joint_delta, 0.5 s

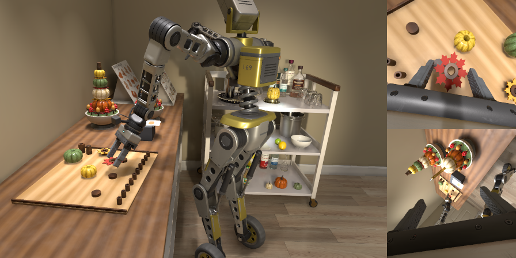R joints 86 25 -56 53 -66 96 -133, 557 -97 395, -12 75 -65, -26 -65 -71, 110. L joints 42 114 -113 112 6 -36 146, 97 642 65, 13 57 -81, 97 -22 0, 69. Torso joints 438. Base. Camera -742 1089 520, 66 -67 -34, -71 -71 4

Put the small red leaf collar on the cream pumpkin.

R500500500499500500500500 L429555711666632417321499 B500500500
